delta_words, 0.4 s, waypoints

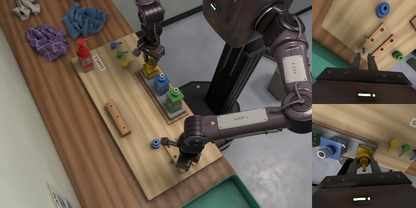R 10 1018 762, 0 100 0, -81 0 59, 36. L 142 1053 323, 0 100 1, 38 0 93, 22. Base. Camera 1168, 3 88 48, 100 -3 0

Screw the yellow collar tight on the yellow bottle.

R down 1 tipaway 0 open 11 L right 0 B500500500
